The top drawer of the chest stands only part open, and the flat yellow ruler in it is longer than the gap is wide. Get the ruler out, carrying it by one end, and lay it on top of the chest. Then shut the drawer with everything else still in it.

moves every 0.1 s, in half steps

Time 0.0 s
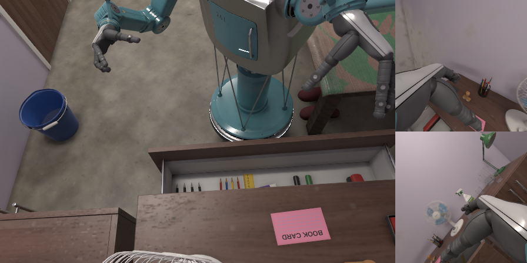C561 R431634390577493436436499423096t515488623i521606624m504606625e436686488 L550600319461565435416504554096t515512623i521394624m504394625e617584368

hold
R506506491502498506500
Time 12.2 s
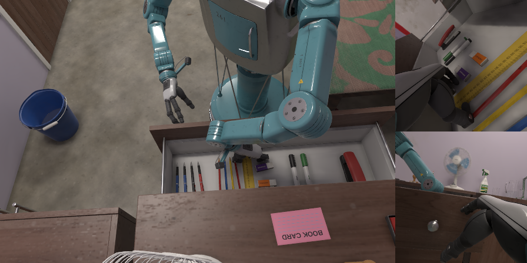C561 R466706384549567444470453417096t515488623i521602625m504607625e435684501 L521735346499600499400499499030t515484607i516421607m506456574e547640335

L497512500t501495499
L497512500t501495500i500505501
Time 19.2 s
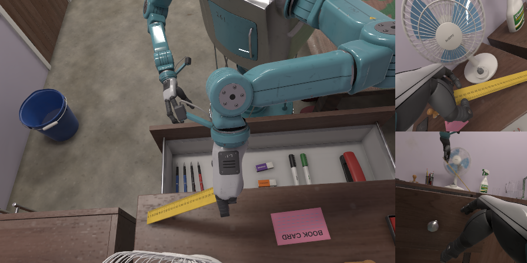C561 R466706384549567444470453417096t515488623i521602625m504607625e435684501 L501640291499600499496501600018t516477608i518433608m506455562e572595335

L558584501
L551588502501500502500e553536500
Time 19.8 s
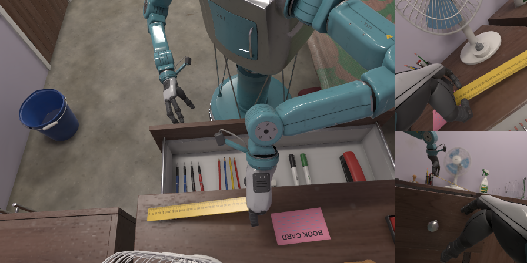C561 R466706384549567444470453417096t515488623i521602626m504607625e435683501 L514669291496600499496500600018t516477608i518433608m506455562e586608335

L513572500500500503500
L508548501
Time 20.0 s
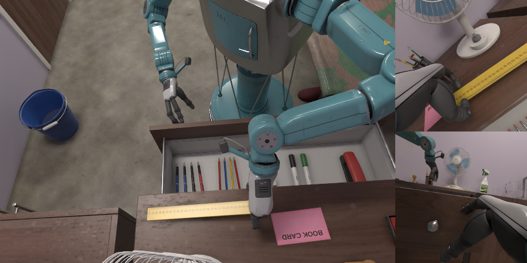C561 R466706384549567444470453417096t515488623i521602626m504607625e435683501 L516677291495600500496500600018t516477608i518433608m506455562e587611335

L501532502
L500528500
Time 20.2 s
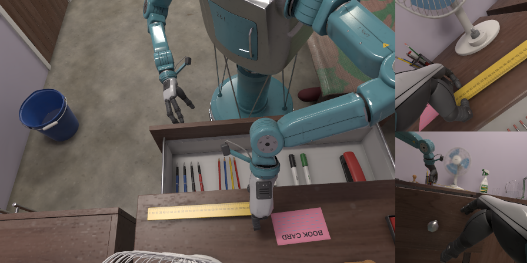C561 R466706384549567444470453417096t515488623i521602626m504607625e435683501 L516680291494600499496500600018t516477608i518433608m506455562e587613334

L500526500
L500522500
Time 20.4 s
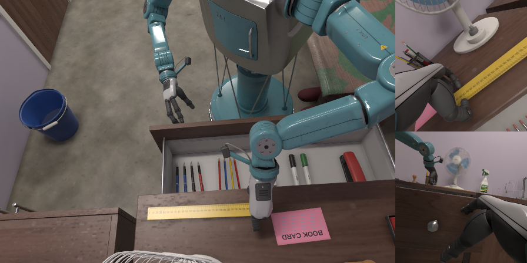C561 R466706384549567444470453417096t515488623i521602626m504607625e435683501 L516683291494600499496500600018t516477608i518433608m506455562e586614334

L500514500
hold
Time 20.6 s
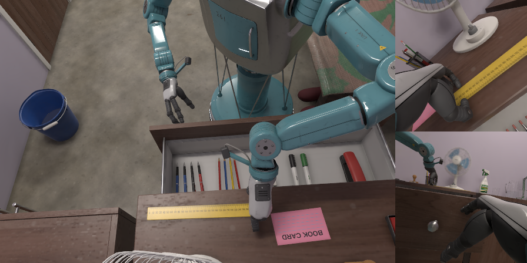C561 R466706384549567444470453417096t515488623i521602626m504607625e435683501 L516684291494600499496501600018t516477607i518433608m506455562e586614334

hold
L502506499t500496499i500505498
L502504499t500500501i500501500e497492500
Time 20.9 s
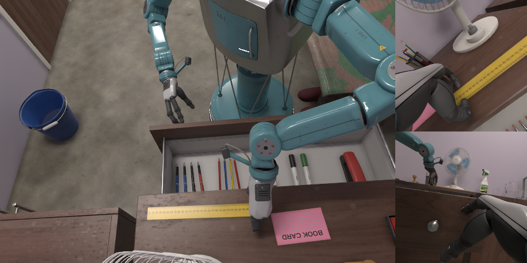C561 R466706384549567444470453417096t515488623i521602626m504607625e435683501 L516685291494600499496501600018t516477607i518433608m506455562e586614334

L502500499t500501500i500499500
Lt500502500i500498500
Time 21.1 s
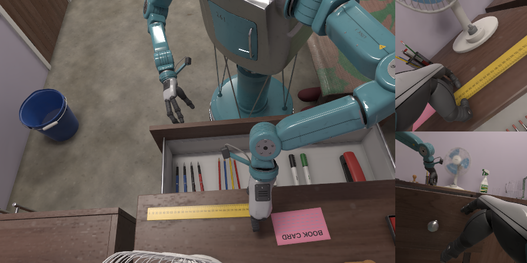C561 R466706384549567444470453417096t515488623i521602626m504607625e435684501 L516684291494600499496501600018t516477608i518433608m506455562e586613334

Lt500503500i500497500
R500500497 L500496500t500504500i500497500
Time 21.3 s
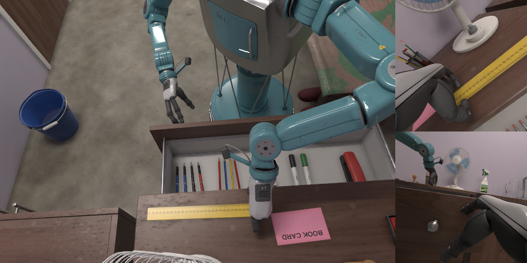C561 R466706384549567444470453417096t515488623i521602626m504607625e435684501 L516685291494600499496500600021t516478607i518431608m506455562e586613334

R501500474500500503500 L500478500t498509501i499491500m500501504
R503500448500502503500 L500460503t499507501i498492500m500501506
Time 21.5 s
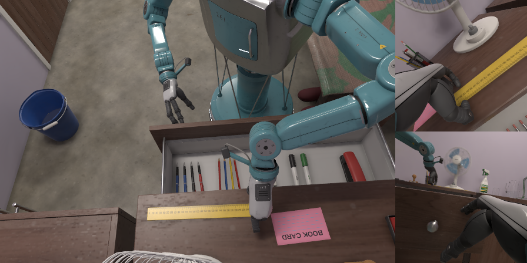C561 R466706382549567444471453417096t515488623i521602625m504607625e435684499 L516683291494600499496500600026t516482608i518428608m506455563e586612334

R504500425498504504500 L499446506t500503499i498494499m500500506
R505500409496504505500 L500440513t501499499m500500506
